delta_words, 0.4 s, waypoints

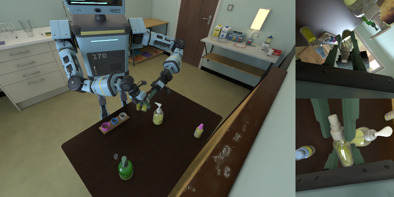R 16 623 649, 55 84 0, 68 -44 -59, 33. L 31 588 693, -58 41 -70, 23 -74 -63, 36. Base. Camera 1545, 3 65 76, 100 -4 0

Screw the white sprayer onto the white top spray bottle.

R right 0 close 8 L left 2 up 1 away 1 tipaway 3 ccw 7 tipleft 1 B500500500
